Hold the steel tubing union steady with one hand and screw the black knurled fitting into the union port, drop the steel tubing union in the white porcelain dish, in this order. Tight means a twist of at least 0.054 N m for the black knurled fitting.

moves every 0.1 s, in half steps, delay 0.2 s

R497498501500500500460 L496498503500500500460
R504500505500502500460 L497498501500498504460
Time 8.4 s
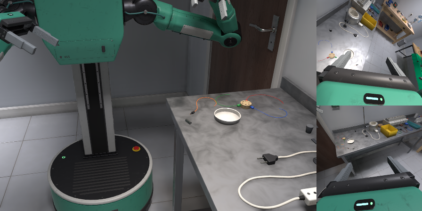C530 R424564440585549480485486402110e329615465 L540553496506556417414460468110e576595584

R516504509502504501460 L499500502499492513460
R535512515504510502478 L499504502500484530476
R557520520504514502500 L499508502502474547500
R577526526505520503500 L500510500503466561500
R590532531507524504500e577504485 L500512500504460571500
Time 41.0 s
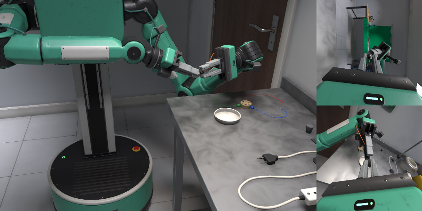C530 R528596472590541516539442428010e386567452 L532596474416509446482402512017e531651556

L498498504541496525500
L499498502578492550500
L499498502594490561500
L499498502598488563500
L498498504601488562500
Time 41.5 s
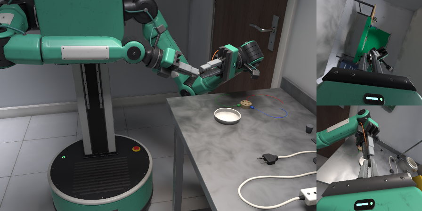C530 R528596472590541516539442429010e386567452 L533596474416509446511407466017e536650561

L496498503601488562500
L496498503600490564500
L497496501598488563500
L499498502598488563500e542464544
L498498504600490564500
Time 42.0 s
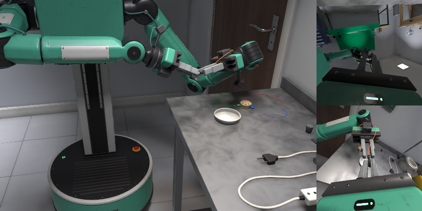C530 R528596472590541516539442428010e386567452 L533597474416509446550476417017e543645570

L498498504600490564500
L497496501599488561500
L497498501599488561500
L496498503598488563500e542444539
L496498503600490564500
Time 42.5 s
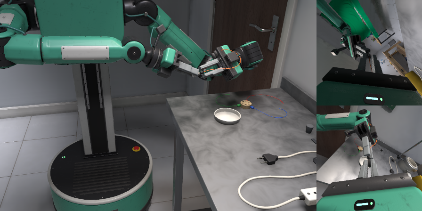C530 R528596472590541516539442428010e386567451 L533596474416510446539580454017e555632583

L497498501600490564500
L499498502598488563500e538430530
L499498502599488561500
L496498503599490561500e527444517
L496498503598488563500e513472505
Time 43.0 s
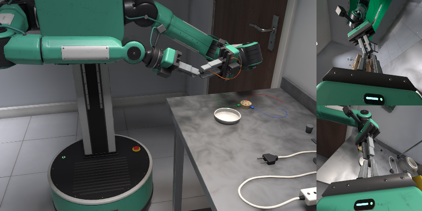C530 R528596472590541516539442429010e386567451 L533596474416510446484590541017e566614593

L497498501598488563500e504494502
L499496502600488564500e501498498
L499498502601490562500e504494497
L496498503599490561500e502498496
L496498503598488563500e507484504
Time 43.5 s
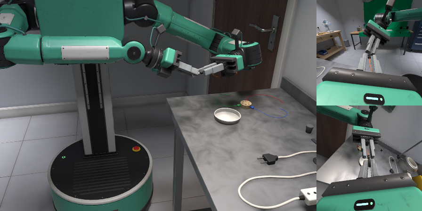C530 R528596472590541516539442428010e386567451 L533597474416509446447505584017e568610594

L496496503594488558493
L499496502559494537500
L497498501522498514496
hold
L498498504494500494500
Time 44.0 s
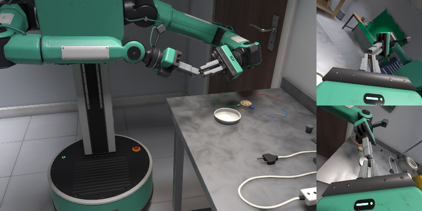C530 R528596472590541516539442429010e386567452 L533597474416509446454436561008e571603595

L498496504460504473500
L496498503422508450497
L497498501403512440500
L497498501399512438500
L497498501399510438500
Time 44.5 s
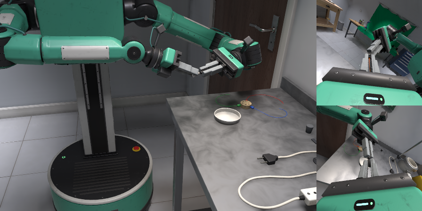C530 R528596473590541516539442429010e386567451 L533596474416510446446486583007e566615593

L498498504400510436500e460568464
L498496504400512436500
L499496502402512437500
L497498501401512439500
L497498501399512438500
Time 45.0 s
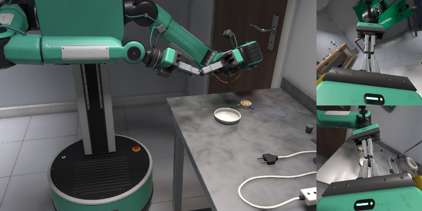C530 R528596473590541516539442428010e386567451 L533596474416510446469573561007e557630585

L498498504400512436500
L498496504400512436500
L499496502400512436500
L497498501399512438500
L499498502401512439500
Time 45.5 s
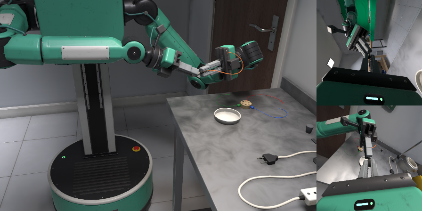C530 R528596473590541516539442428010e386567452 L532597474416510446530590469007e544644571

L499498502402512437500
L499496502400510436500
L498496504400510436500
L498496504400512436500
L497498501400512436500e489504483
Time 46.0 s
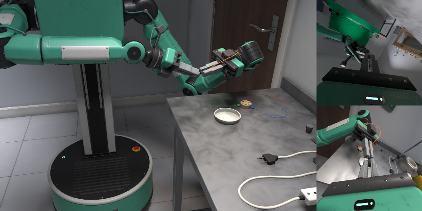C530 R529596472590541516539442429010e386567452 L532597474416509446555516418007e537649563

L497498501399512438500e497500496
L498498504399512438500e504498505
L498496504400512436500e501498498
L499496502400510436500e497500494
L497496501400510436500e501500498
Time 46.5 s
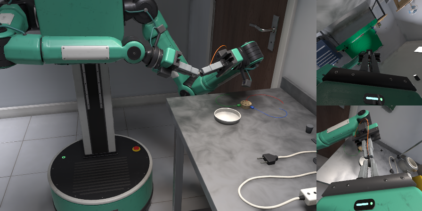C530 R529596473590541516539442428010e386567452 L532597474416509446521415452007e534651559

L497498501406510442500
L498498504441508463500
hold
hold
L499498502500500500500
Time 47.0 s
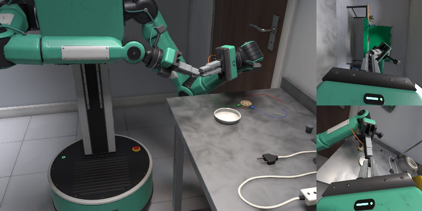C530 R528596473590541516539442428010e386567452 L532597474416509446482402511007e532651556

hold
L499496502500500500509
hold
hold
L496498503
L496498503507500504500
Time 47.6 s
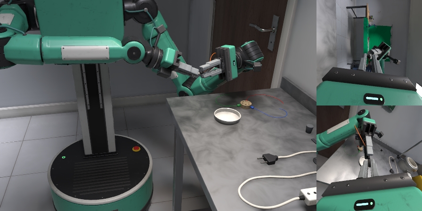C530 R528596472590541516539442428010e386567452 L532596474416509446482402511016e532651556

L497498501541496525500
L497498501576490549500
L496498503594488561500
L496498503598488563500
L499498502599490561500
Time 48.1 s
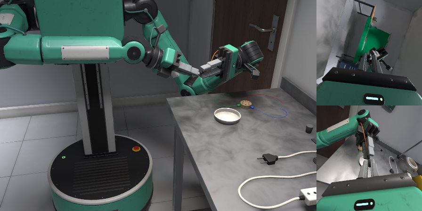C530 R528596472590541516539442429010e386567452 L532596474416509446512407466016e536650562

L499498502601490562500
L497498501600488564500e538470544
L496498503600488564500
L496498503598488563500
L499498502598488563500
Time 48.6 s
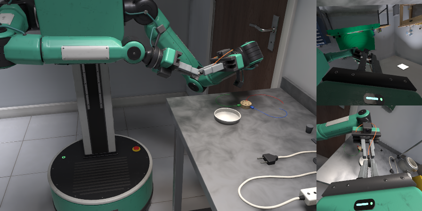C530 R528596472590541516539442428010e386567452 L532597474416509446552487416016e545643573

L497498501598490563500
L497496501600490564500e544450540
L496498503600490564500
L498498504599488561500
L499498502599488561500e543438535
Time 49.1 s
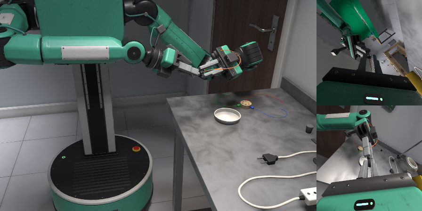C530 R528596472590541516539442428010e386567451 L532596474416509446538581454016e556631584

L497496501598490563500
L497498501600490564500e541428529
L498498504600488564500
L498498504599488561500e529442518
L496498503599490561500e511478504
